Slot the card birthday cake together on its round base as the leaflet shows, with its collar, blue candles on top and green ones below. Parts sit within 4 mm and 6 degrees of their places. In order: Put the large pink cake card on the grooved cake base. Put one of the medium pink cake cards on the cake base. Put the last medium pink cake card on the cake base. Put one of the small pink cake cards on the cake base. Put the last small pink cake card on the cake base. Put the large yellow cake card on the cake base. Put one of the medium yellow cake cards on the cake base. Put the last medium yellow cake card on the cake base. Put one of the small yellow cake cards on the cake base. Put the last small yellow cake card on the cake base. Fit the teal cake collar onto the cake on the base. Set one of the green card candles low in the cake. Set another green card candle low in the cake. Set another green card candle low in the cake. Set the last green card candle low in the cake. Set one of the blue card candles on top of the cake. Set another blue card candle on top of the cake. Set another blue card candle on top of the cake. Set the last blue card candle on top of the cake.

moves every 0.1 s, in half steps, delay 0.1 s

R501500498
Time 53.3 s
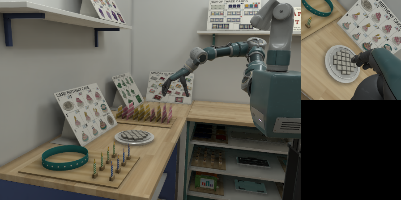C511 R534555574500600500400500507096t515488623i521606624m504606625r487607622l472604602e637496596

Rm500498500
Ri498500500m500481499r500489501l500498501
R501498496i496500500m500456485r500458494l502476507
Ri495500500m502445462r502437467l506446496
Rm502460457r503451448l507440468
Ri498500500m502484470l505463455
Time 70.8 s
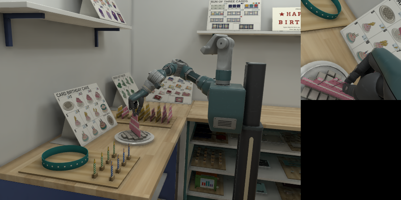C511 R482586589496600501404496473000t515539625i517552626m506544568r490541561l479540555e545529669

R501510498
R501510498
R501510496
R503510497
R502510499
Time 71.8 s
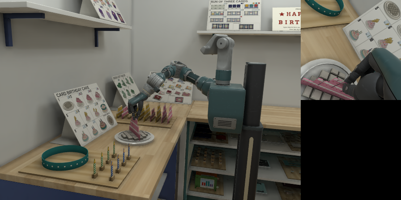C511 R482591588496600501404497473000t515539625i517552626m506544568r490541561l479540555e543532669

hold
Rt500503499i500498499
Rt500501500i500501500
Rt500499500
Rt500499500i499503501
Rt500498500i499504501
Rt500498499i499505500
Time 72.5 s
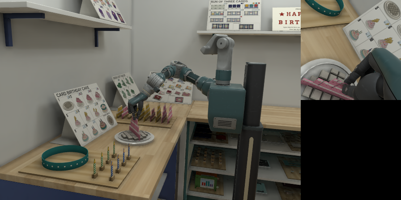C511 R482591589496600501404497473000t514537626i517551626m506544568r490541561l479540555e543532669

Rt501494499i499509499m500500502r500500502l500500502
Rt501496499i499509500m500500504l500499502
Rt500498500i499506499m500500505r500499503l500499503
Ri500502500r500500502l501499503
R503492497t500501500r500500502l500500502
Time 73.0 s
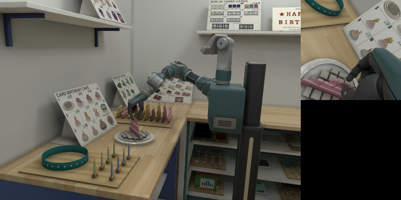C511 R482591589496600501404497473005t515532625i515561626m506544572r490540563l478539557e543532669

R503480497m500500501r500500502l500500501
R501468498
R501464498
R501472498e507484498
hold
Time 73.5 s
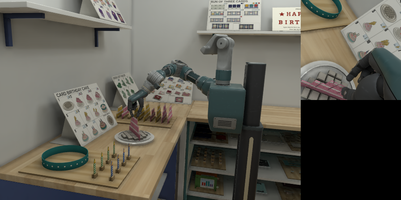C511 R482586589496600501404497473005t515533625i516561626m506544574r490540566l478539559e544530669

hold
hold
hold
hold
R508498507500502500500t500498500i500502500
R514498521500504500500t500495500i499505500
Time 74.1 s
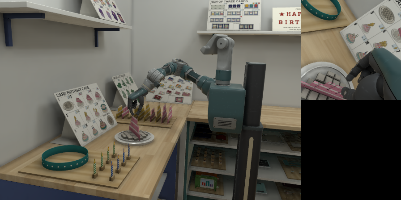C511 R482584589496600501404497473005t515533625i516561626m506544574r490540566l478539559e545528669

R524498545500508500500
R533500564501514502500
R543500580501518502500t500499500e569508554
R549498588500518500500e583512559
R549498592500518500500e589522558
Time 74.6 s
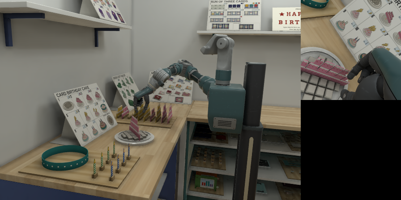C511 R490584604495600501401495484012t515528625i515565626m506544574r490540566l478539559e555530678

R547500594500520500500e592528555
R547500592500520500500e594532547
R547498592502520501500e598536542
R549498592502520501500e602544537
R549498592500520500500e604548530
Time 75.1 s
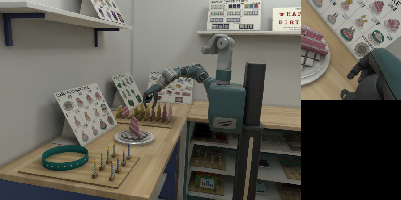C511 R502584628495600502400495501012t515528625i515565626m506544574r490540566l478539559e579537691

R547498592500520500500e604550523
R547498592501520502500
R547500592502518501500
R549500592500518500500
R547498594500520500500
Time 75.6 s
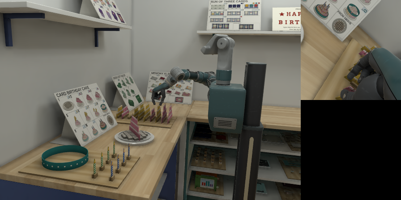C511 R515584653494600502402494518012t515528625i515565626m506544574r490540566l478539559e605550696

R547498592501520502500
R543500584502518501500
R539502572500516500500
R524510545500510500500
R511518518
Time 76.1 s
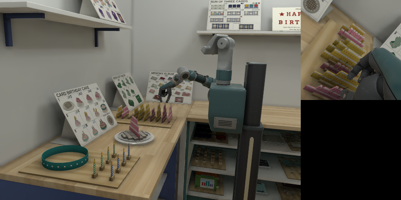C511 R526584675494600502406493533012t515528625i515565626m506544574r490540566l478539559e625563693

R503514503e510514495
R501506498e501512498
Re498508499
hold
hold
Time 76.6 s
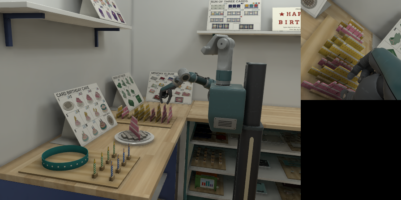C511 R526587676494600502406493534012t515528625i515565626m506544574r490540566l478539559e627566692

R501508498500502500500t500504500i500496500
R499520498500504500500t500506500i501494500
R499524498t500506500i501493500
R499522498t500505500i501493500
R501516498t500505500i501494500
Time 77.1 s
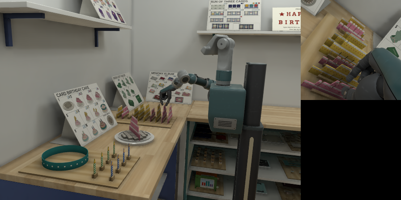C511 R526591676494600502407493535003t515534625i516559626m506544574r490540566l478539559e628566692

R501510498t500505500i501493500
R501504498t500505500
Rt500505500
Rt500503499i500496499
Rt500504498i500494498m500500497r500501498l501500498
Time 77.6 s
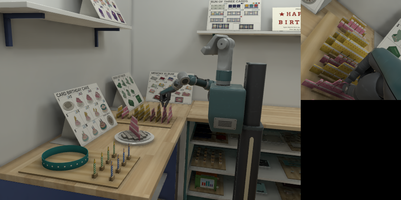C511 R526593676494600503407493535000t515539625i517553626m506544574r490540566l478539559e628566691

Rt500505498i501492498r500500497
R501498498t501506498m500500497r500500497l501500497
R501486496i501494498m500500497r500500497l500501498
R501470496
R501444498
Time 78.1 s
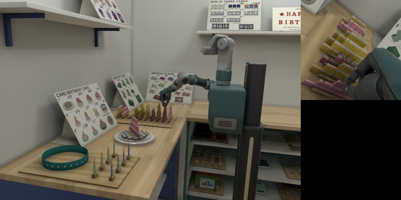C511 R526591676494600503407493535000t515538625i517550625m506544570r490540562l479540556e628566692

R501422498
R501408498
R500404494
R492408479500496500500
R479416458502492501500
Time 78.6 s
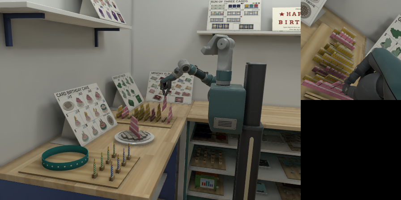C511 R526570675493600502407493535000t515538625i517550625m506544569r490540562l478540556e622561694

R465444431502488501500
R452474410502482499500t501508498i501497499m500500499r500501499l500500499e438438504
R447494398502480499500
R448496396502480501500
R448500394500480500500
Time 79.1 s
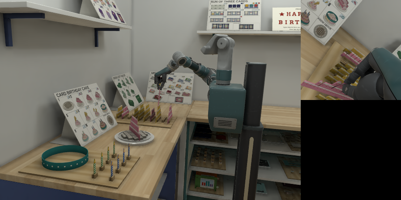C511 R515561656494600504403493522000t515538625i517550625m506544568r490541561l478540555e605546695

R448496396500480500500
R448496396499480502500e421448478
R447496398501480502500e421450472
R449496399501480502500e419454465
R448496396502478501500e416460460
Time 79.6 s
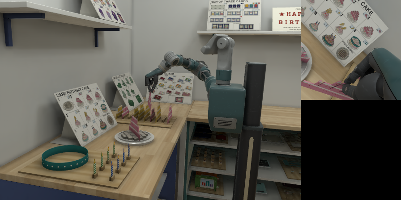C511 R501560630493600504400492504000t515538625i517550625m506544568r490541561l478540555e583531690

R448496396500480500500e416464454
R448496396500480500500e417468450
R447496398501480502500e421472445
R447496398501480502500e422478441
R449500399502480501500e425486437
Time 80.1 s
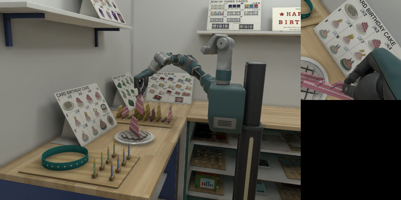C511 R486559604492600504401492486000t515538625i517550625m506544568r490541561l478540555e561521677

R452508404500480500500e431494439
R465530429500486500500
R480550456499492502500
R493564481
R500568494
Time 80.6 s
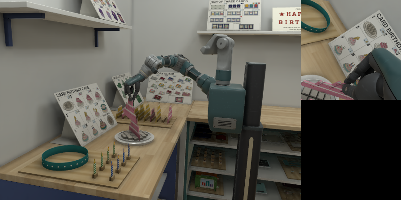C511 R476566586492600503404493474000t515538625i517550625m506544568r490541561l478540555e545520664

R502566499
R502564499e492524506
R502552499
R502538499
R501520498
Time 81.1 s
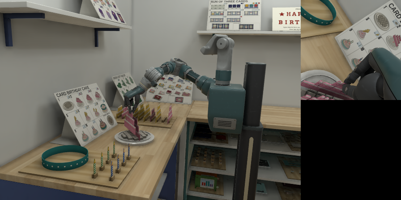C511 R476582586491600503404492474000t515538625i517550625m506544568r490541561l478540555e542527665

hold
hold
R503498497
hold
R501502498501502498500
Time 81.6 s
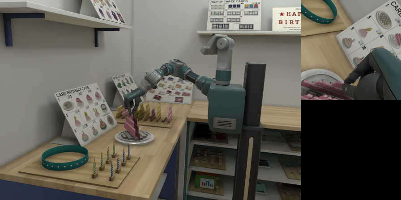C511 R476584586491600503404492474000t515538625i517551625m506544568r490541561l478540555e541528665

R499504498499502496500
R499508498498504493500
R497508497498506493500
R499510498
R501510498499502496500
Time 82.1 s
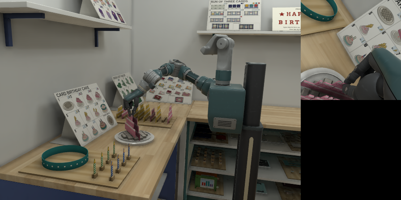C511 R476585586496600502403496477000t515538625i517551625m506544568r490541561l478540555e540529665

R502510499
R501510498500500500500
R501510496
R501510496
R503510497
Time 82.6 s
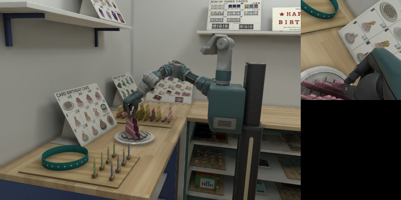C511 R476588586497600502403497477000t515538625i517551625m506544568r490541561l478540555e540530664

R502510499
R501508498
R501508498
hold
hold
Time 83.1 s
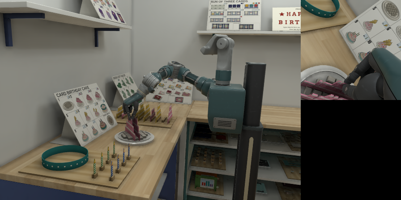C511 R476591586497600502403497477000t515538625i517551625m506544568r490541561l478540555e539532664

R501500498
hold
R501500496
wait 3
Rt501504499i500498500
Rt500501500i500499500
Rt500499500i500501500
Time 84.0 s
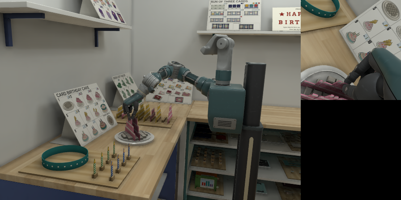C511 R476590586497600502403497477000t515538625i517552626m506544568r490541561l478540555e539532664

Rt500498500
Rt500497500i500502501
Rt500497500
Rt500493500i499509500m500500502r500500502l500500502
Rt500497499i498507499m500500504r500499503l501499502
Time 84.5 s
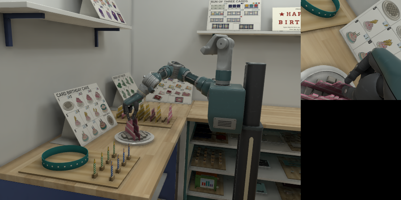C511 R476591586497600502403497477000t515535625i517554626m506544568r490541561l478540555e539532664

Rt500499499m500500505l501499503
Ri499502500m500500502r500500502
R502492499t500501500m500500502r500500502l500500502
R502480499r500500502l500500502
R501470498
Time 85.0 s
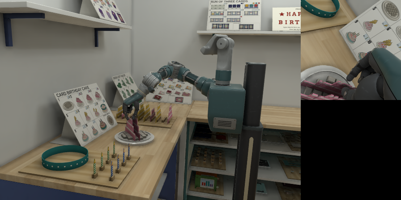C511 R476590586497600502403497477005t515533624i515561626m507544573r490540565l479539559e539532664

R501466498
R501470496
hold
hold
R501500498
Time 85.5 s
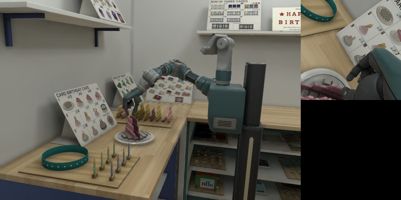C511 R476584586497600502403497477005t515533624i515561626m507544574r490540566l479539560e540529664

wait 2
R510500509500502500500t500498500i500501500
R518500522500506500500t500495500i499504500
R534498546500510500500
R549498567499512502500i500503500e557500553
R558500583499516502500
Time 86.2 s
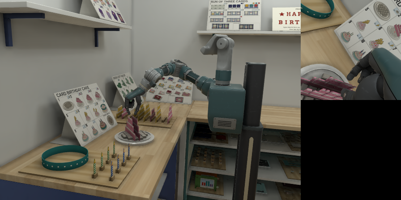C511 R479584591497600501402497481010t515529624i515564626m507544574r490540566l479539560e544529668

R562500590499518502500
R564500593500518500500
R564498593502518501500e597522561
R564500591502518501500e603524554
R564500591500518500500
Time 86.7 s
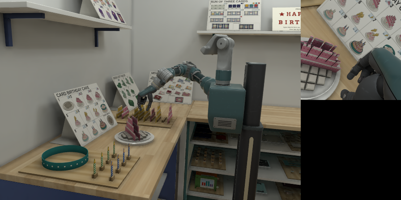C511 R495584614495600501400495496011t515528624i515565626m507544574r490540566l479539560e566533685

R564500591500516500500
R564498591500516500500
R564500591502518501500
R564500593502518501500
R564498593500518500500
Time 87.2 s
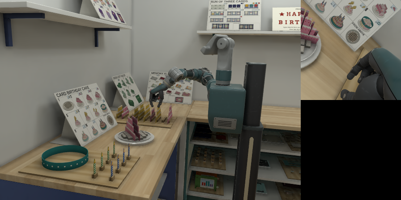C511 R512584638495600501401494511011t515528624i515565626m507544574r490540566l479539560e595545695

R564498593500518500500
R562498590500518500500
R562500590502518501500
R560500585501518502500e591570469
R552502576500516500500e569564471
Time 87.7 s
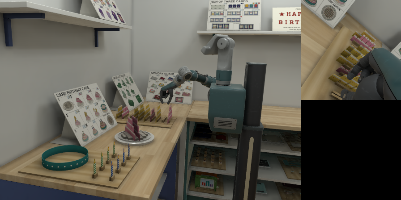C511 R528584662494600502404494527011t515528624i515565626m507544574r490540566l479539560e623562693

R534510548500510500500e549544477
R516518522
R505514504
hold
hold
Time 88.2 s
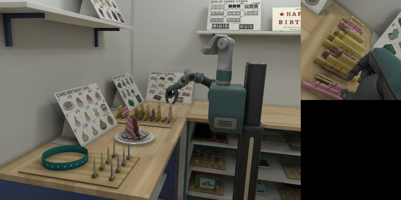C511 R536586673493600502406493534011t515528624i515565626m507544574r490540566l479539560e635571688

hold
hold
R501500498
R499500498
hold
R499500498
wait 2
R501510498t500504500i500496500
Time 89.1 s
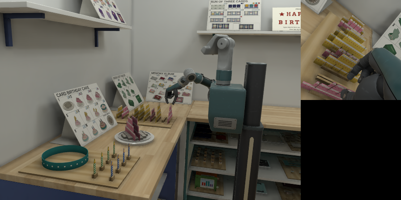C511 R536587673494600502406493534011t515528624i515565626m507544574r490540566l479539560e635571688

R501520496t500506500i500494500
R501524496i500493500
R501522498t500505500i501493500
R501518498500502500500t500504500i501493500
R501510498t500504500i501493499
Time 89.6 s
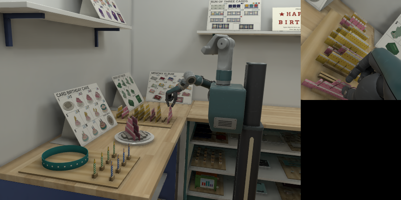C511 R536592673494600502406493534000t515535624i516557626m507544574r490540566l479539560e636572687

R501504498t500505500
Rt500505500
Rt500503499i500497499
Rt501503498i501494498m500500498r500500498l500500498
Rt500504498i501493498m500500497r500500497l501500497
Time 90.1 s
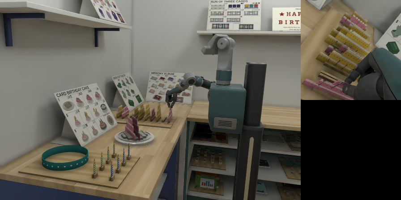C511 R536593673494600502407493535000t515538625i516552626m507544574r490540566l479539560e637572687

R499498498m500500497r500500497
R499486498m500500497r500500497l501501498
R501470498
R501446498
R501426498e471490514
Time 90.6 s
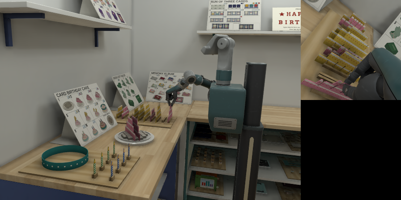C511 R536589673494600502407493535000t515538624i517551625m507544569r490540562l479540556e636571688

R499412498
R498408493
R490412478500496500500
R479424460502492501500
R464460433502486501500
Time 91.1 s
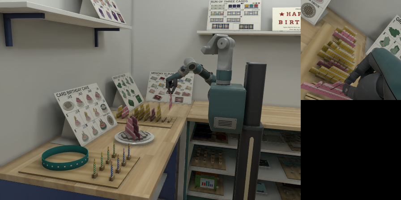C511 R534567671493600502406493533000t515538624i517551625m507544569r490540561l479540556e626564692

R453498413502480499500
R448518403502478499500t502506499i501496499m500500499r500501499l500500499
R447522400502478501500
R447522400499480502500
R449522401500480500500e422446495
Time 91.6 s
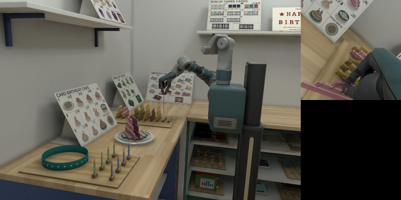C511 R521568649493600503402493517000t515538625i517551626m507544568r490541561l479540555e609550696

R448522403500478500500
R448520403501478502500
R448520403501480502500
R449520401502480501500e404460473
R449520401500478500500e405464463
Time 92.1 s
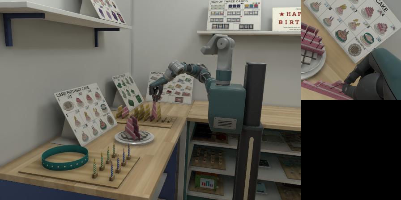C511 R507573624492600503400492498000t515538625i517551626m507544568r490541561l479540555e585537692

R449520401500478500500e405472456
R450522403499480502500e408482453
R449520405501480502500e409488447
R452520410501480502500e418494448
R457520420502482501500e429498451
